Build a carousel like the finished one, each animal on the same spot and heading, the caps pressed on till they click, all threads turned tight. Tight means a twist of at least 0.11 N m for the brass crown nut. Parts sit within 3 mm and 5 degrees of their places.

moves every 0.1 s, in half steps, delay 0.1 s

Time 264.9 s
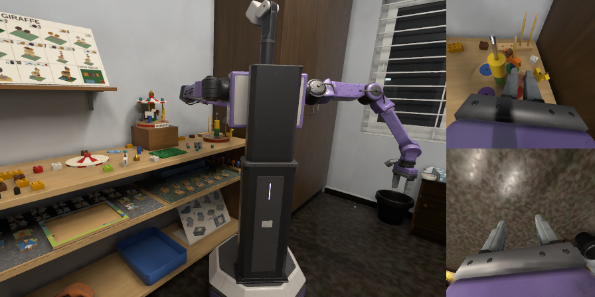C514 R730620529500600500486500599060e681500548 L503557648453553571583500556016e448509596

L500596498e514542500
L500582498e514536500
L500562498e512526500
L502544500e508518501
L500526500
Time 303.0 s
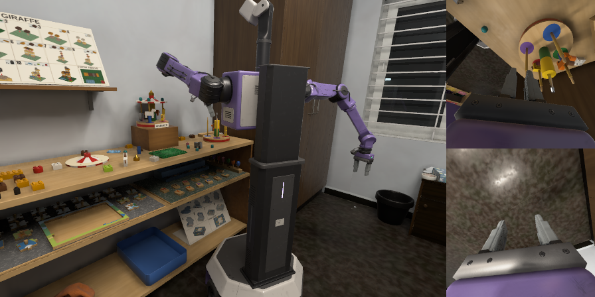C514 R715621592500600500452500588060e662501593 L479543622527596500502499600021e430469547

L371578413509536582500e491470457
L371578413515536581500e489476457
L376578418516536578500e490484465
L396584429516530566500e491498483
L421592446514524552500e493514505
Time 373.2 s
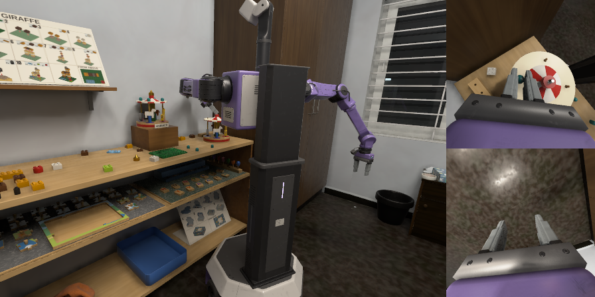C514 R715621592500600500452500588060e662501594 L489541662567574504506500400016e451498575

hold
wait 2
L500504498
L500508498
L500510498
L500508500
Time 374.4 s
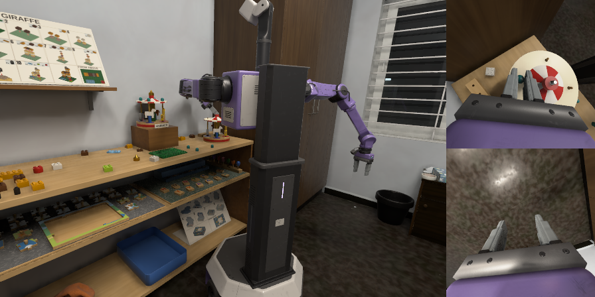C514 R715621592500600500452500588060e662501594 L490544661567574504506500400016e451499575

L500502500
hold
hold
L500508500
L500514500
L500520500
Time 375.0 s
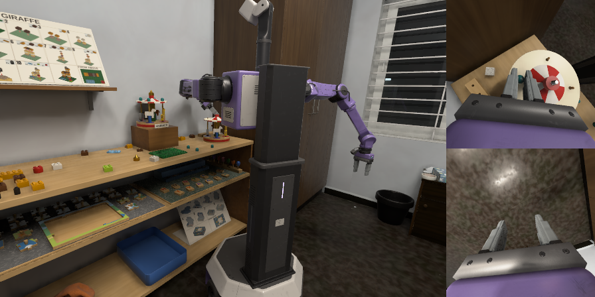C514 R715620592500600500452500588060e662501594 L490545661567574504506500400016e451500575

L500520498
L498522498
hold
hold
hold
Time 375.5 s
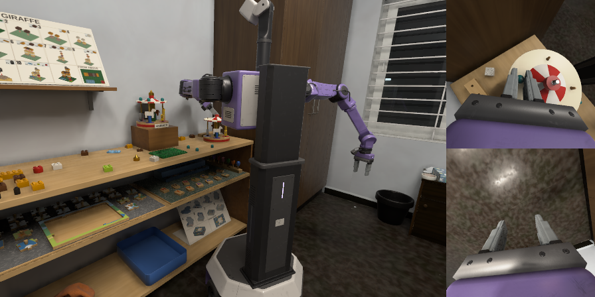C514 R715621592500600501452500588060e662501594 L490545661568574505506501400016e451500575

hold
L500510500
L500502500
L500500502
L500500500498500502514
L500500500
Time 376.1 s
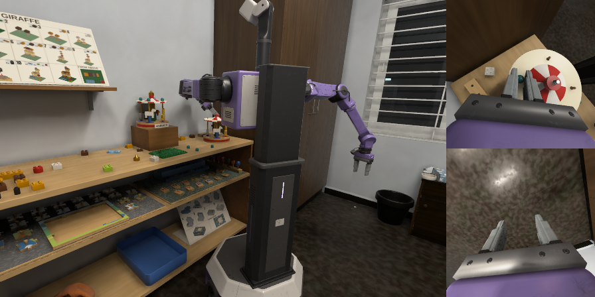C514 R715621592500600500452500588060e662501594 L490545662567574505506501400029e451500575

hold
L500500498500500500500
hold
hold
L500478498
L499454496e496482499
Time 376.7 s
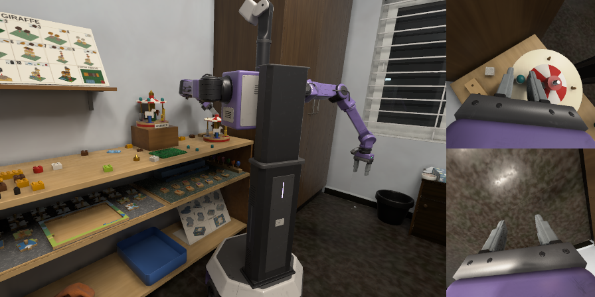C514 R715620592500600500452500588060e662501594 L490545662567574505506500400030e451499575

L498418488501502504500e487464492
L497402470499506508500e475450482
L493418428499512522500e438436455
L490454384499520535500e414434430
L487498350501526544500e401444410
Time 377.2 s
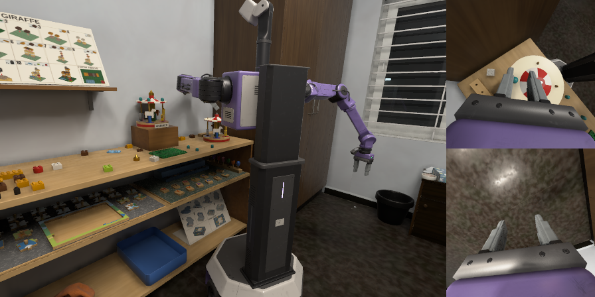C514 R715621592500600500452500588060e662501594 L489530655561579502503501400030e443489569

L484530334502528548504e411452409
L484558336503528548500e426466414
L485576342503528546500e439476421
L485592353505528544500e448492429
L486604358507526541500e458500440
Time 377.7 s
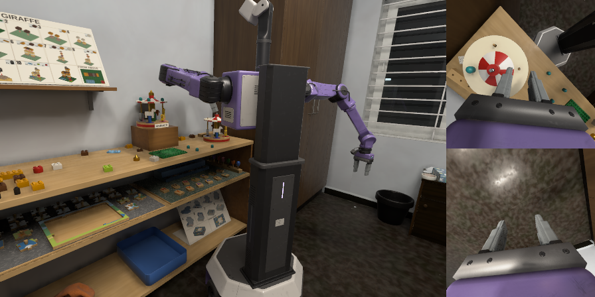C514 R715621592500600500452500588060e662501594 L487538624532595496484501401034e427482551

L485612367508524539500e466510451
L488616372508524537500e472520462
L489618390507520531500e480528477
L492620412506516525500e486534490
L495606444505510517500e495538505
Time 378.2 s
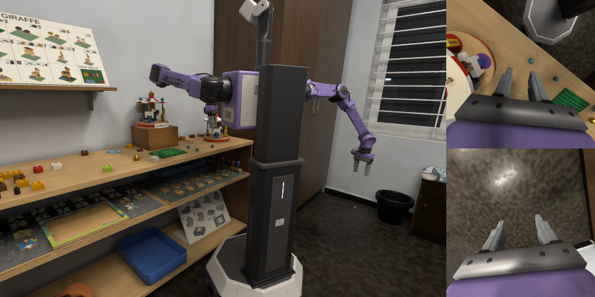C514 R715620592500600500452500588060e662501594 L484561598506600498468500405034e421486544

L499586470
L500554488
hold
L500510498
hold
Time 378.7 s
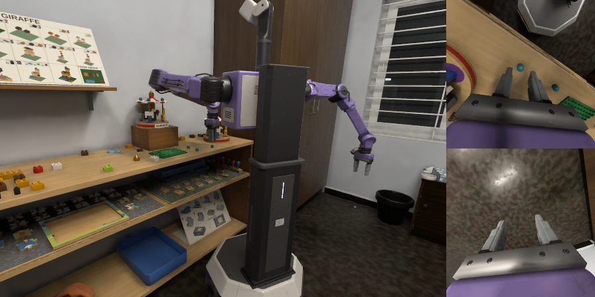C514 R715620592500600500452500588060e662501594 L484575592500600500465500406034e421491545

hold
hold
L500518500
L502536500
L502550500500502500500
L502548500e504530512
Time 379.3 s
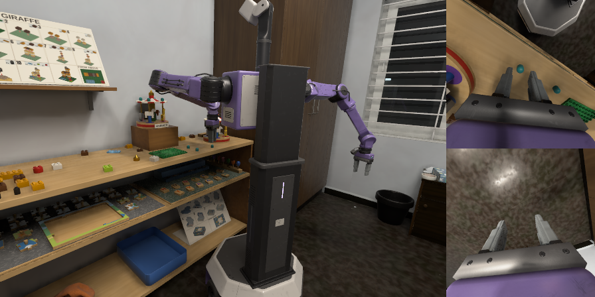C514 R715620592500600500452500588060e662501594 L484579592500600500465500406034e422493547

L500534500
hold
L500506500
hold
hold
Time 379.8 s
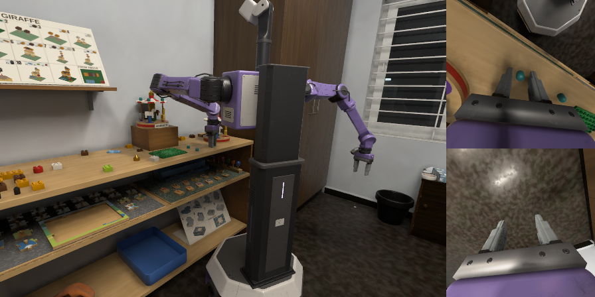C514 R715620592500600500452500588060e662501594 L484584592500600500464500407034e422496547

L500500500500500500466
hold
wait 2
L500496500
L500476502
L501452508
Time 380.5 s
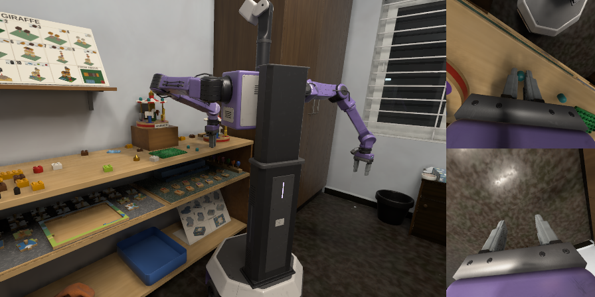C514 R715621592500600500452500588060e662501594 L484584592500600500464500407017e422495547

L507418521500498500500e501456496
L514394536500496500500e513448508
L523378557500494500500e525436520
L530372574500492500500e538434535
L535374592500492500500e552436547
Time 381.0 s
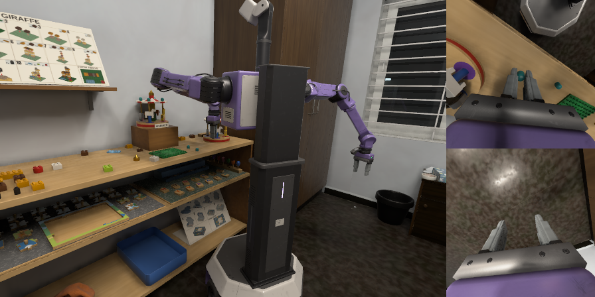C514 R715620592500600500452500588060e662501594 L487566599500600500466500406017e425485549

L540380601500492500500e561442553
L542390611500490500500e572450560
L547398618500490500500e581460564
L548412626500488500500e592472571
L551426632502488500500e603484573
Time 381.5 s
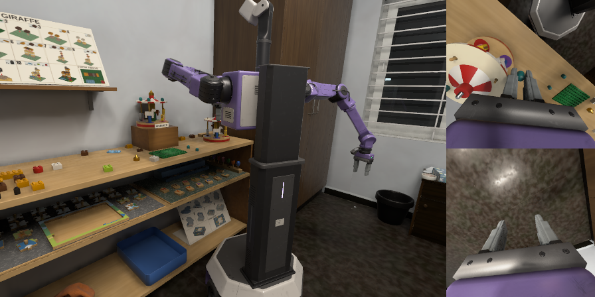C514 R715620592500600500452500588060e662501594 L495542621500600499473499404017e440475562

L551452632502488500500e608502572
L548478622502490500500
L535510592502492500500
L519532556
L506534525
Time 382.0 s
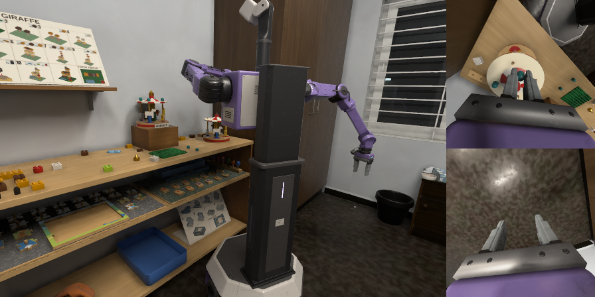C514 R715621592500600500452500588060e662501594 L504535645500600499480499402017e459477575

hold
hold
hold
hold
hold
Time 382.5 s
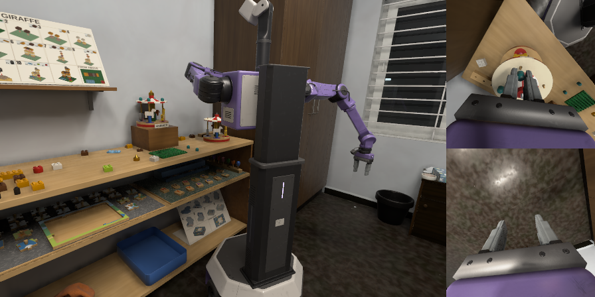C514 R715621592500600500452500588060e662501594 L504539647500600500480500402017e460478576

hold
hold
L500500500
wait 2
L500516500
L500530500
L500538498e495522505
L500534500
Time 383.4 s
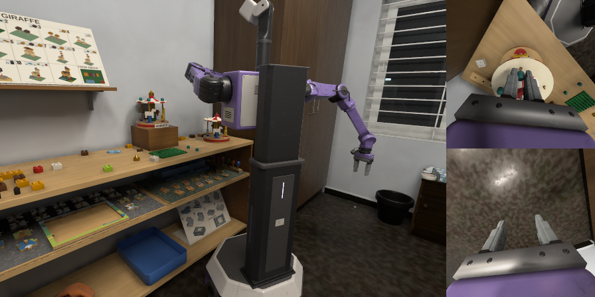C514 R715621592500600500452500588060e662501594 L504542647500600500480500402017e460480576

L500530500
L500526500
L500526498
L500524498
L498520498
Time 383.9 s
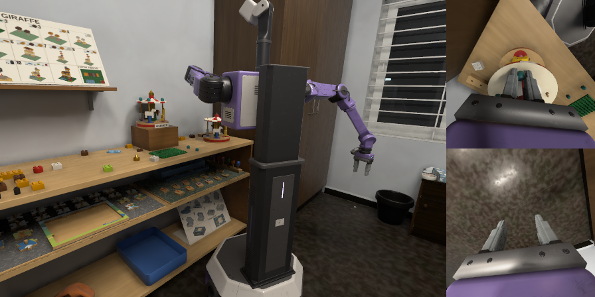C514 R715620592500600500452500588060e662501594 L505547647500600500480500402017e459482576

L498520500
hold
hold
L498508502
L498500500
L498498500
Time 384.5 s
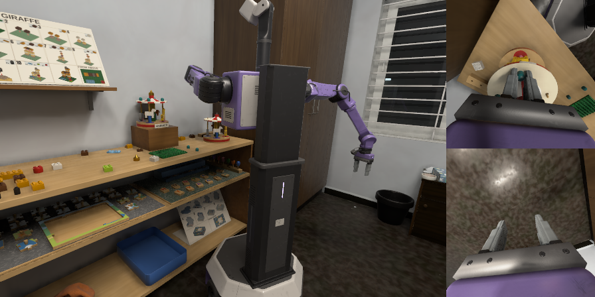C514 R715621592500600501452500588060e662501594 L505547646500600500480500402017e459482576

L498498500500500500513
hold
hold
hold
hold
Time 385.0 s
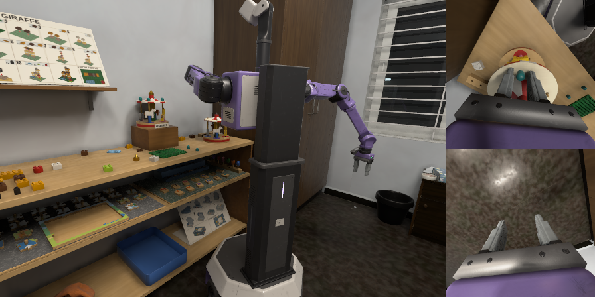C514 R715620592500600500452500588060e662501594 L504547646500600500480500402030e459482576

hold
L500474500
L497450494e495482493
L476434473500506500500
L449438443500512500500
L417466412500518500500e392470430
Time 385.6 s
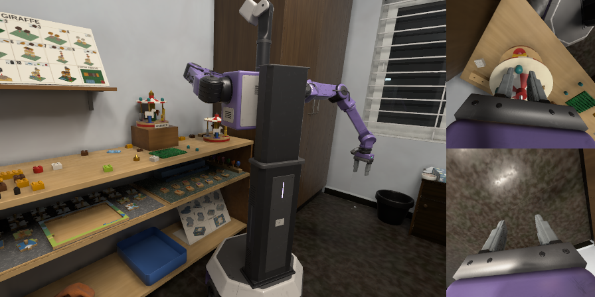C514 R716621592500600500452500588060e662501594 L502538643500600500478500402030e455477573

L397496389500522498504e373488415
L388526378498524498500e367508399
L387544374498524500500e374526392
L389558376498524500500e387536386
L394568377498524500500e398546380
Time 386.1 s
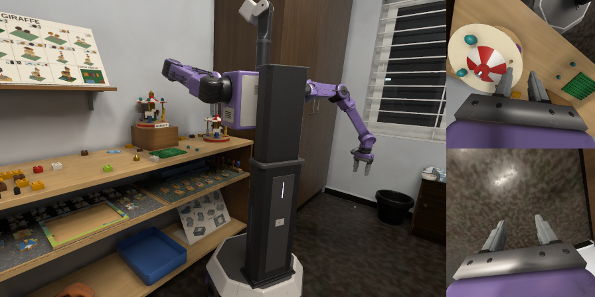C514 R715620592500600500452500588060e662501594 L480542620500600501463501407034e430479553

L394574379498524500500e411552374
L394578379498524500500e425556368
L394580379498524500500e438562360
L397580383498522500500e451562354
L409590395498520500500e467564369
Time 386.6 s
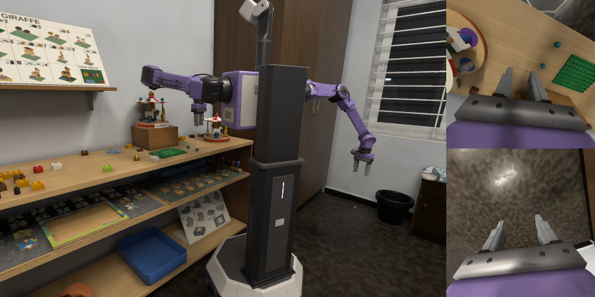C514 R715620592500600500452500588060e662501594 L459557596501600501448501415034e414490525

L426596414498516500500
L451594443
L475580470498506502500
L492552489
hold
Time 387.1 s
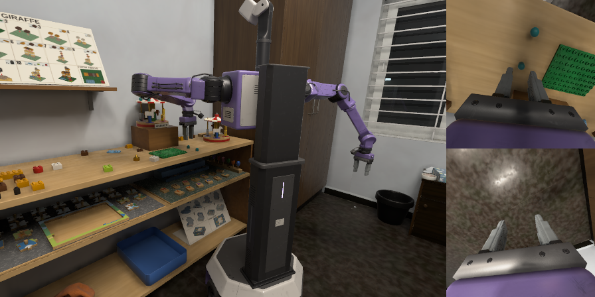C514 R715620592500600500452500588060e662501594 L449574585500600500442500419034e412498512

hold
hold
hold
L500520500
L502536500
L502550498
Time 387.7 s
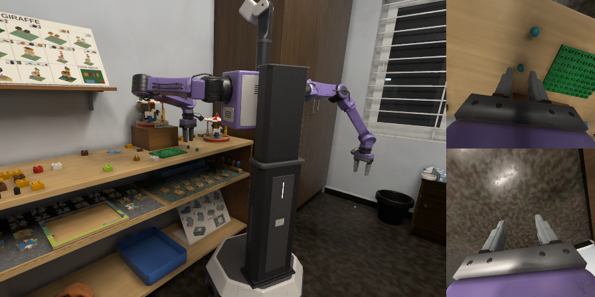C514 R715620592500600500452500588060e662501594 L449576585500600500442500419034e412499513

L500548498
L500534498
hold
L500506500
hold
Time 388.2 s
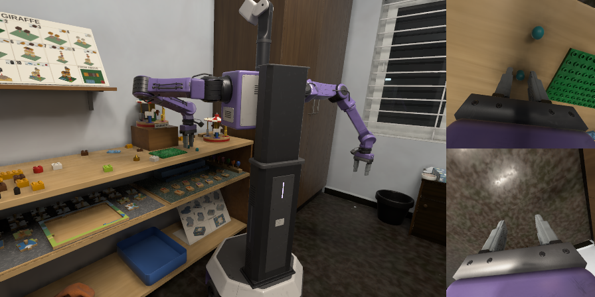C514 R715620592500600500452500588060e662501594 L449584584500600500442500419034e412500515

hold
L500500500500500500466
hold
hold
hold
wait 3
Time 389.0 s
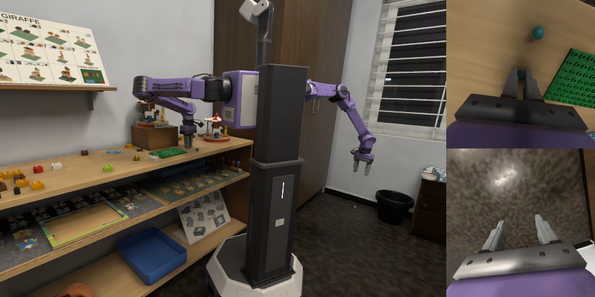C514 R715620592500600500452500588060e662501594 L449584584500600500442500419016e412500515

hold
L500488502
L501466504500498500500
L507438519500494500500
L517416542500486500500e502474528
L530404572500476500500e511466567
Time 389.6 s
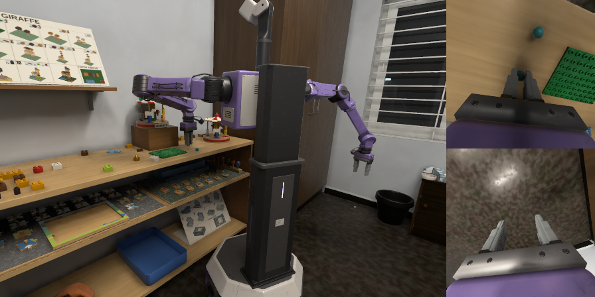C514 R715620592500600500452500588060e662501594 L450576587500600500444500417016e412498516

L542404599500468500500
L549406618500462500500
L552410625500460500500
L552410627500458500500e553446617
L554410627500458500500e562450612
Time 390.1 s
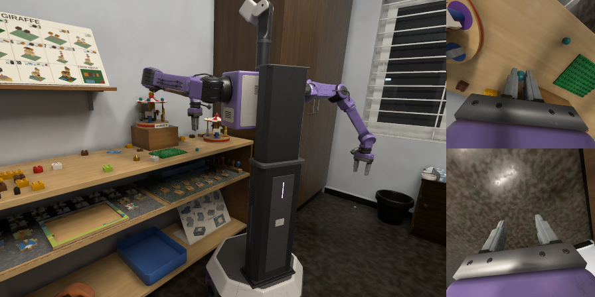C514 R715620592500600500452500588060e662501594 L459557609499600499467499406016e418487538

L554410627502458500500e571454606
L554412627502458500500
L552416625502460500500
L549424620502462500500
L540448599502468500500e584484574
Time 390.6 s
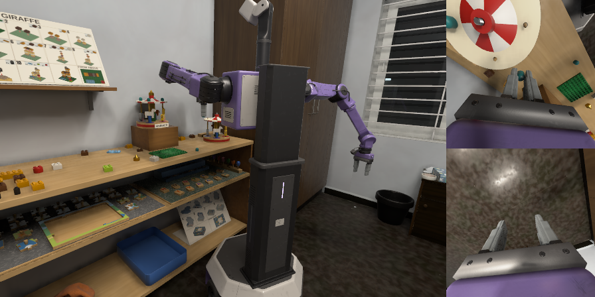C514 R715621592500600500452500588060e662501594 L470539635500600499495499400016e435478559

L527488569502476500500
L514514538
L503522518
hold
hold
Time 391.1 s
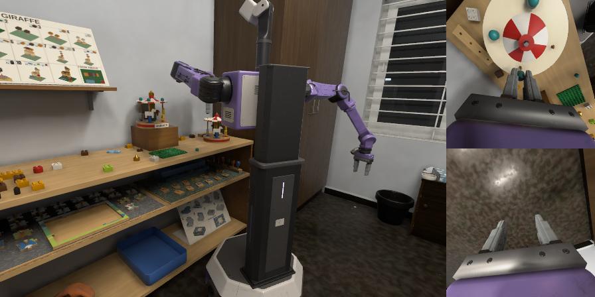C514 R715620592500600500452500588060e662501594 L473539645500600500506500400016e443479567

hold
L500500498
hold
hold
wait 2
L500514498
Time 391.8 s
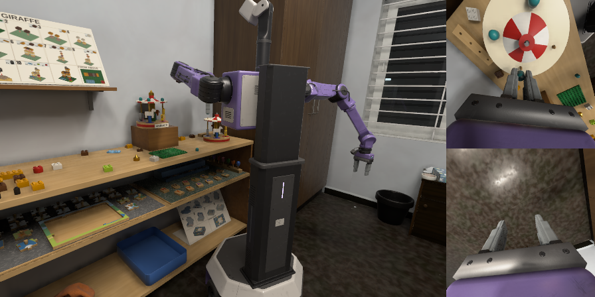C514 R715620592500600500452500588060e662501594 L473539644500600500506500400016e443479566

L500528498
L499536496
L500534498
L500530498
L500528498e494520503
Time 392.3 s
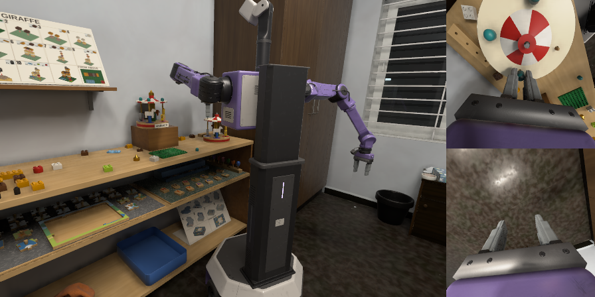C514 R715620592500600500452500588060e662501594 L473545644500600500506500400016e442481567

L500526500e496518503
L500524500
hold
hold
L498518500
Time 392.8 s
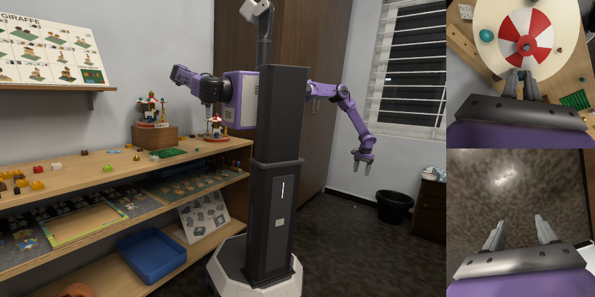C514 R716621592500600501452500588060e662501594 L474547644500600501506501400016e442483567

L498518500
hold
hold
L498508500
L498500500
L498498500
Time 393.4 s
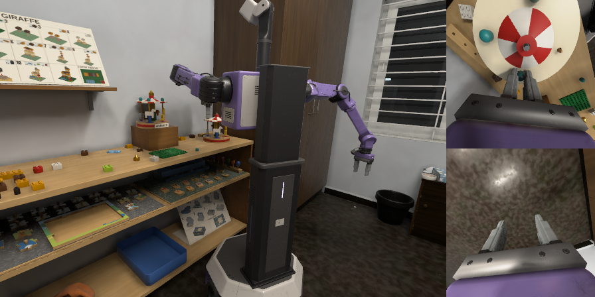C514 R715621592500600500452500588060e662501594 L474547644500600500506500400016e442482567

L500498500498500500514
hold
hold
hold
L498500500
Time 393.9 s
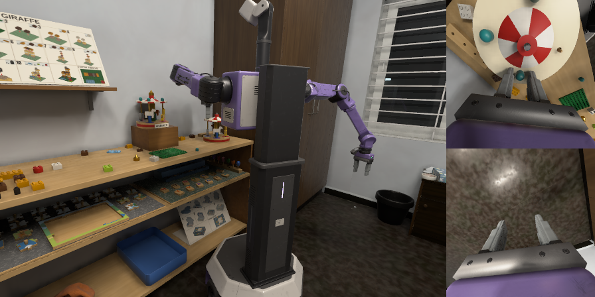C514 R715620592500600500452500588060e662501594 L474547644500600499506499400030e442482567

hold
hold
hold
L500478500
L499456494500502498500
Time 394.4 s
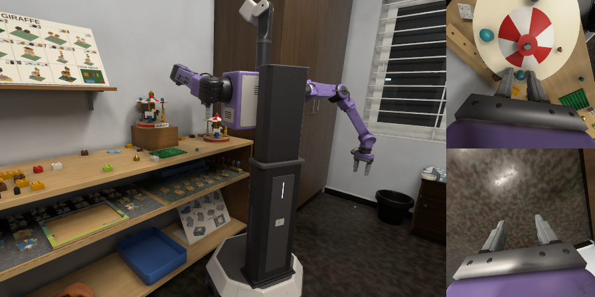C514 R715620592500600500452500588060e662501594 L473547644500600499506499400030e442482567

L497440470501514496500e476476473
L492446438501530494500e450480451
L484480401501548494500e422498427
L478518374499560496504e409516411
L475548356500568498500e407530399
